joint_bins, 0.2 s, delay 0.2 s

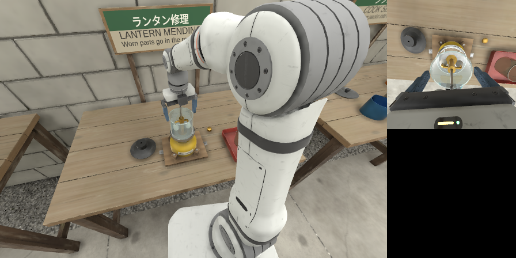R joints -19 8 109 0 63 1, 478 143 250, 0 0 -100, 32 -95 0, 110. Torso joints 406. Camera 3 142 676, 67 -7 -74, -11 -99 0

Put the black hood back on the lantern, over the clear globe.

117 130 106 128 148 139 255 128
